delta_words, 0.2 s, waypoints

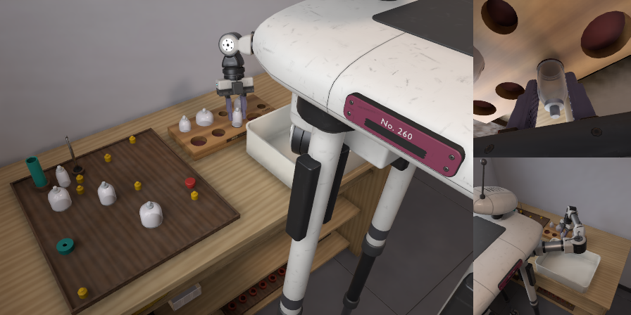R 9 698 1040, 8 94 -33, 97 0 25, 33. Base. Camera 1528, 1 64 77, 100 -1 0

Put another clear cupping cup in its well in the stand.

R left 1 down 11 tipaway 0 close 10 B500500500
